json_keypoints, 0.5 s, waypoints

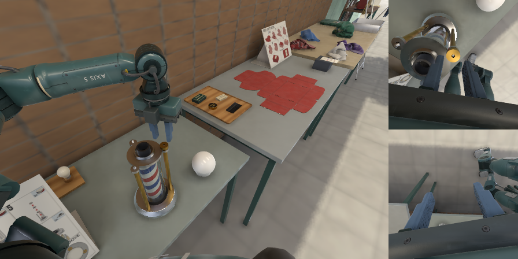R 329 -311 431, -1 0 -100, -100 9 0, 64. L 426 258 313, 0 0 -100, 10 -100 0, 31. Base. Head 22 41. Camera 107 31 670, 70 28 -66, 38 -93 0
{"right": {"points": [330.0, -310.6, 550.6, 371.3, -314.6, 430.4, 287.4, -306.9, 430.8]}, "left": {"points": [425.9, 258.5, 433.4, 428.1, 232.6, 313.4, 423.2, 283.6, 313.3]}, "base": [0.0, 0.0, 0.000], "head": [0.386, 0.721]}

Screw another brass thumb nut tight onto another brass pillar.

{"right": {"points": [330.2, -310.3, 550.5, 371.5, -314.3, 430.3, 287.7, -306.6, 430.8]}, "left": {"points": [417.2, 276.7, 478.9, 436.7, 251.9, 359.0, 397.7, 300.5, 358.8]}}
